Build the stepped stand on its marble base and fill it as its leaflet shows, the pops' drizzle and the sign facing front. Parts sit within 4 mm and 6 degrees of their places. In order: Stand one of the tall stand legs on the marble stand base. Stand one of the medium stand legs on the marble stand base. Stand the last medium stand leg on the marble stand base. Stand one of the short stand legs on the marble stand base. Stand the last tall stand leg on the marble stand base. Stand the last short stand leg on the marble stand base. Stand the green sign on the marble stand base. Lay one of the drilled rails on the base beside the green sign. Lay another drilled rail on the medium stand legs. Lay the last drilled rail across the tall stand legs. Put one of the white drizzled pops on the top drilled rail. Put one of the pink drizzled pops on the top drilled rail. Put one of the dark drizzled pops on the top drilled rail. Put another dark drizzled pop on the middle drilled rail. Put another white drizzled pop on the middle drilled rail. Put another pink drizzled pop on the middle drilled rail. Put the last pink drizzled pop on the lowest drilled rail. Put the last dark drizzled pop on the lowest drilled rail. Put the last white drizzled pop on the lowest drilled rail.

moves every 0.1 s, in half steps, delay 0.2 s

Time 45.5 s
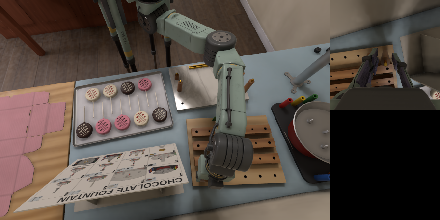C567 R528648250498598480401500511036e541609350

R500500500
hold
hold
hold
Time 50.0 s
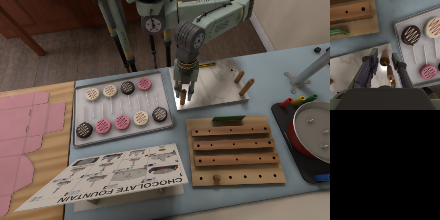C567 R514648330499598478401501511036e572612409

hold
R500476500e496480499
R500448498502500500500e493462495
R504420488504500501500
R510410473508500499500
R521428442510500499500
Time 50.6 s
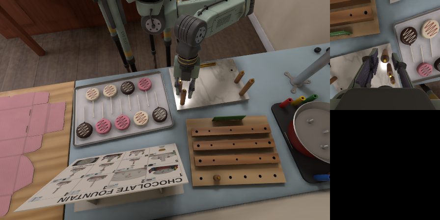C567 R514638329499598480401501511036e571606408

R531462414510500499500e478468430
R540500391508500499500e477486422
R545524377506500499500e475502411
R545536373506500499500e471510409
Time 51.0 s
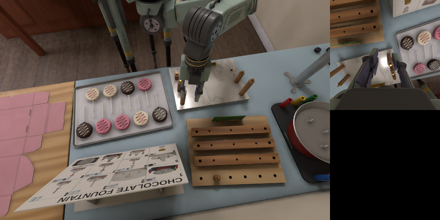C567 R520629313499599487401500511036e566599393

R545538371507500497500e462512401
R545536373507500497500e454512402
R545536375505500497500e446514401
R547538378505498497500e436514401
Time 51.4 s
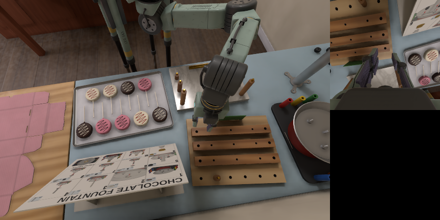C567 R529636287499600493401499511036e558601373

R544536383505498497500e424514402
R537536400503500496500e422516410
R528536421503500496500e424516428
R526538431
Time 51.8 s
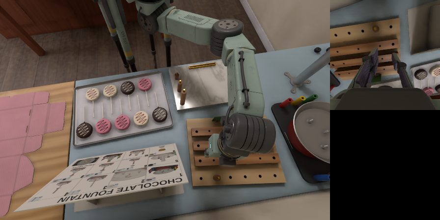C567 R538642263499600498401499511036e542604352

R521540442500500498500
R514546462
R509540477501500496500
R507522491
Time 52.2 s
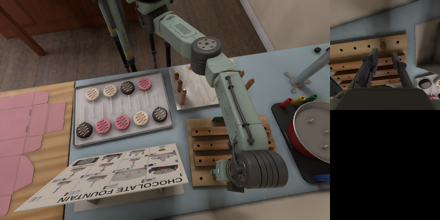C567 R541651252498600500401498511036e526608339

hold
hold
hold
hold
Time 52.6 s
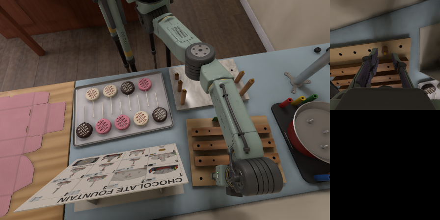C567 R542653251500600500401500511036e524609338

R498524498
R498548498
R500558498
R500550498
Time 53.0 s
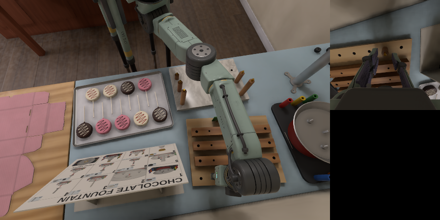C567 R542658250500600500401500511036e526612338

R498530498
R498512498
hold
R500500500500500500464
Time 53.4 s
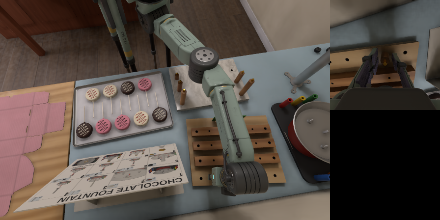C567 R542665250500600500401500511036e528616339

hold
hold
hold
hold
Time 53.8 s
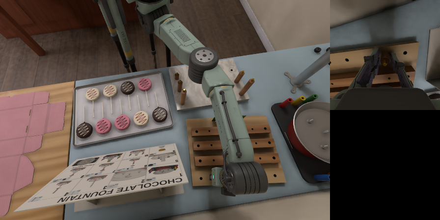C567 R542665250500600500401500511021e528616339

hold
hold
hold
R500470500
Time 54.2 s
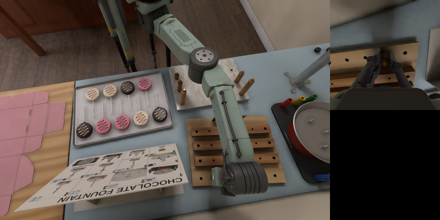C567 R542665250500600500401500511020e528616339

R501440504
R507422523e519456521
R513428546
R525432577
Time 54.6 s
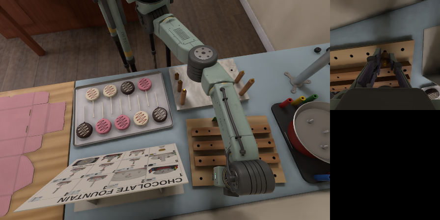C567 R542655252501600500401501511020e528610340

R529440601
R533450616e601474610
R535458620e586478612
R534464622e573484610
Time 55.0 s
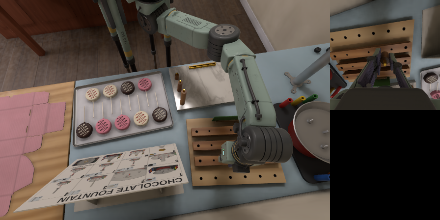C567 R548643271501600499401502511020e549604359

R534468622e560488610
R536472625e549480617
R536472627e538468625
R534474624e528472622
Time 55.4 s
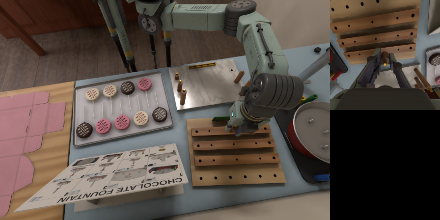C567 R556636296501600499401501511020e563600383

R536478627e523484621
R538482627e517498620
R538486627e511506617
R536492627e500500623
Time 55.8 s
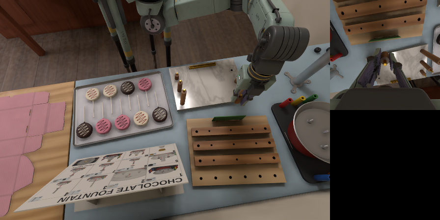C567 R563631322501600499401501511020e568596409

R535500629e485484629
R536510627e479496626
R536522623e478520618
R534546614e469516613
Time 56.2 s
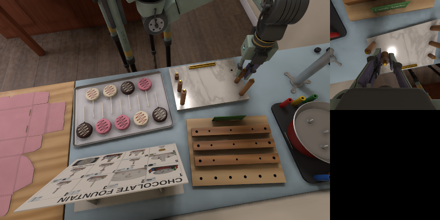C567 R570630348501600499401501510020e566595435

R527566601e464514604
R520582580e474532581
R515590551e488550555
R508580527e495544532
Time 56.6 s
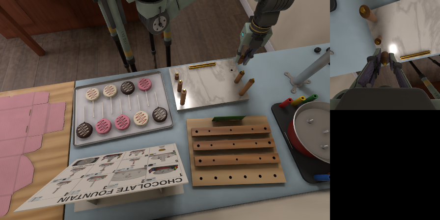C567 R576643369500600500401500511020e560601456

R502558510e500530514
R500532502e501516506
R500520500e499506504
Re500504502
